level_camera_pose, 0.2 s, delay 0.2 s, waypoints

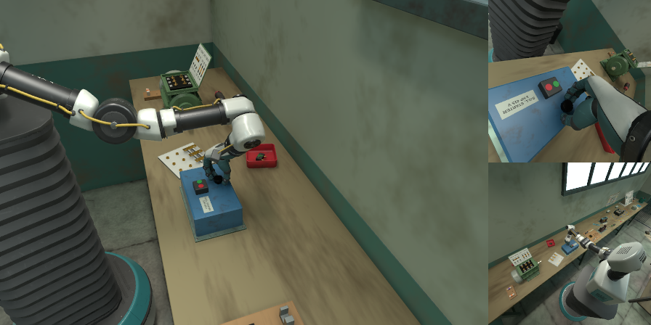R -83 651 788, 0 100 0, -76 0 65, 31, tips 15 24 124, 24 70 126, 6 70 126, -10 40 66, -21 39 60. Base. Camera 747, -1 60 80, 100 1 0
R479663447500600500424500565031t500500500i500500500m500500500r500500500l500500500 B500500500

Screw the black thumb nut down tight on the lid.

R479663447500600500426500567024t500505500i500493500m500495500r500500499l500501499
